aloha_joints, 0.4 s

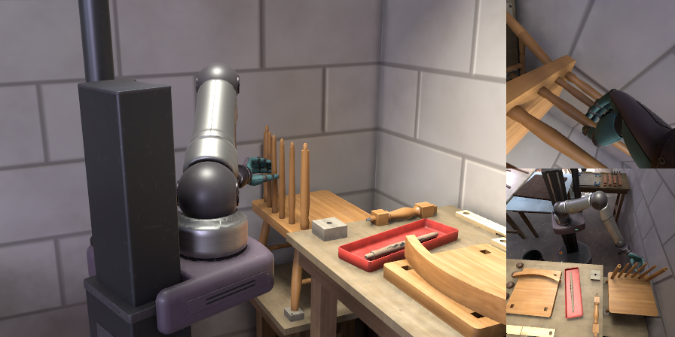R joints -49 63 0 82 35 -51 -110, 624 446 90, 96 -26 -11, 25 96 -9, 12, tips 14 33 124, 19 60 126, 3 59 125, -13 57 122, -28 55 109. Torso joints 631. Base. Camera -525 -822 595, 62 74 -27, 76 -65 -1
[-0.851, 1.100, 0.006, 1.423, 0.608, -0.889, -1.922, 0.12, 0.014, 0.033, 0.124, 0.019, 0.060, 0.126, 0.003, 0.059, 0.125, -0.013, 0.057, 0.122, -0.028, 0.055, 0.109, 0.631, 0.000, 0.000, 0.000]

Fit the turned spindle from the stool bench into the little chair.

[-0.850, 1.101, 0.007, 1.422, 0.607, -0.890, -1.919, 0.19, 0.014, 0.028, 0.124, 0.019, 0.064, 0.126, 0.003, 0.063, 0.125, -0.013, 0.061, 0.122, -0.028, 0.060, 0.109, 0.631, 0.000, 0.000, 0.000]
